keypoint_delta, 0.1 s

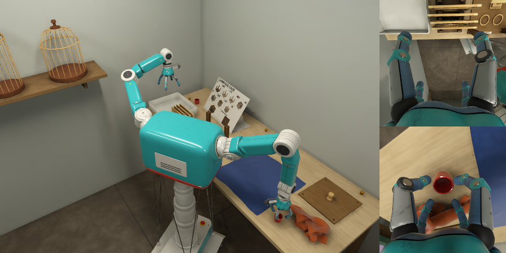R 453 1292 970, 1 100 1, 61 -1 79, 57, tips 0 -36 123, 35 0 123, 0 35 123, -35 0 123. L -167 940 1800, 0 100 0, 97 0 -22, 126, tips 0 73 123, 73 0 123, 0 -73 123, -73 0 123. Base. Camera 1353, -1 59 81, 100 2 0

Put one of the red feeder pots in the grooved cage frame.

R500518501497500495503500503t500498501i503500501m500503501r497500501 L500500500500500500500500500 B500500500
